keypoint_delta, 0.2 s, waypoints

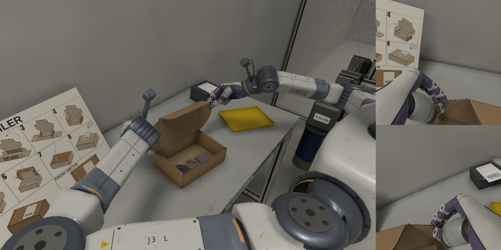R 122 500 854, -69 63 -36, -33 17 93, 0, tips 14 41 123, 22 52 124, 5 56 126, -10 40 58, -21 40 53. L -90 500 659, 43 62 65, 89 -17 -42, 0, tips 14 -39 124, 24 -50 125, 6 -55 126, -10 -41 57, -22 -42 51. Base. Camera 675, 4 57 82, 100 -7 0

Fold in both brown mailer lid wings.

R512498457485510552497509554t503519492i499493497m500489495r500501500l500501499 L542497484454510519442510509t504481492i498508497m499513493r500499499l500500500 B500500500
